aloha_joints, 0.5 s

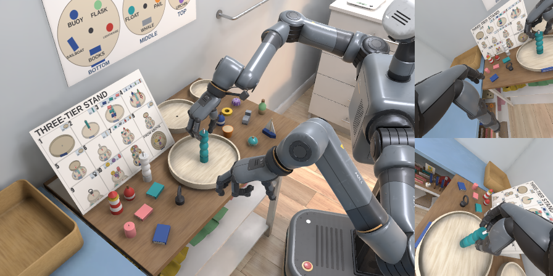R joints 95 36 -81 94 77 -54 39, 599 122 148, -1 -1 -100, 70 71 -1, 30, tips 17 23 123, 26 69 124, 6 70 124, -13 41 59. L joints -8 72 47 129 82 -98 24, 422 435 265, 0 0 -100, -100 0 0, 96, tips 17 13 122, 29 -106 123, 6 -107 125, -13 -40 67. Torso joints 542. Base. Camera 393 1018 970, 16 -72 -68, -98 -21 0
[-0.144, 1.265, 0.822, 2.249, 1.439, -1.704, 0.418, 1.00, 0.017, 0.013, 0.122, 0.029, -0.106, 0.123, 0.006, -0.107, 0.125, -0.013, -0.040, 0.067, 1.652, 0.635, -1.409, 1.645, 1.349, -0.937, 0.678, 0.31, 0.017, 0.023, 0.123, 0.026, 0.069, 0.124, 0.006, 0.070, 0.124, -0.013, 0.041, 0.059, 0.542, 0.000, 0.000, 0.000]

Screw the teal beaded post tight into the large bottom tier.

[-0.148, 1.261, 0.822, 2.253, 1.435, -1.703, 0.418, 1.00, 0.017, 0.013, 0.122, 0.029, -0.106, 0.123, 0.006, -0.107, 0.125, -0.013, -0.040, 0.067, 1.500, 0.485, -1.090, 1.303, 1.811, -1.157, -0.496, 0.10, 0.017, 0.029, 0.124, 0.025, 0.065, 0.125, 0.006, 0.064, 0.125, -0.013, 0.040, 0.067, 0.544, 0.000, 0.000, 0.000]
